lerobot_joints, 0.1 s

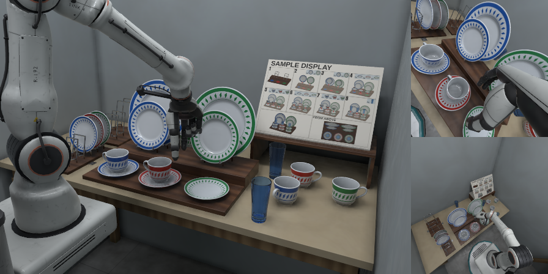R joints 27 0 127 24 45 -86, 491 -124 909, -12 -5 -99, 93 35 -13, 99, tips 21 6 177, 33 127 178, 9 127 178, -14 57 94, -31 55 84. Torso joints 454. Base. Camera -469 -672 1367, 85 40 -35, 43 -90 1
{"j1.pos": 27.3, "j2.pos": -0.4, "j3.pos": 127.0, "j4.pos": 24.5, "j5.pos": 44.8, "j6.pos": -85.7, "grip.pos": 73, "thumb_x.pos": 20.9, "thumb_y.pos": 6.3, "thumb_z.pos": 176.7, "index_x.pos": 33.4, "index_y.pos": 126.5, "index_z.pos": 178.2, "middle_x.pos": 9.4, "middle_y.pos": 127.1, "middle_z.pos": 178.0, "ring_x.pos": -14.1, "ring_y.pos": 57.3, "ring_z.pos": 93.9, "little_x.pos": -30.6, "little_y.pos": 55.5, "little_z.pos": 84.2, "t1.pos": 454.5, "forward.pos": 0.0, "left.pos": 0.0, "turn_left.pos": 0.0}

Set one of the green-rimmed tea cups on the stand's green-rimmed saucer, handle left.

{"j1.pos": 33.0, "j2.pos": 2.9, "j3.pos": 122.4, "j4.pos": 22.5, "j5.pos": 45.8, "j6.pos": -84.0, "grip.pos": 73, "thumb_x.pos": 20.9, "thumb_y.pos": 6.0, "thumb_z.pos": 176.7, "index_x.pos": 33.3, "index_y.pos": 125.9, "index_z.pos": 178.2, "middle_x.pos": 9.3, "middle_y.pos": 127.3, "middle_z.pos": 178.0, "ring_x.pos": -14.1, "ring_y.pos": 57.6, "ring_z.pos": 93.6, "little_x.pos": -30.3, "little_y.pos": 55.5, "little_z.pos": 84.3, "t1.pos": 454.5, "forward.pos": 0.0, "left.pos": 0.0, "turn_left.pos": 0.0}
